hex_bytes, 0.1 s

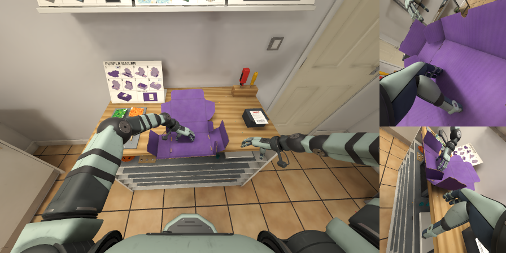R 310 571 316, -5 100 3, -76 -6 65, 81, tips 14 -10 103, 18 89 104, 4 90 105, -11 90 102. L -30 658 445, 3 100 2, -100 3 1, 81, tips 13 10 102, 18 -88 105, 3 -90 105, -11 -90 102. Base. Head 0 50. Camera 1520, 0 77 64, 100 0 0

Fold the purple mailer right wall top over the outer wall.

8008008008008008000008008008008008008008008008008008008008008008008008008001DA800800800800800800800800800800800800800800800800800
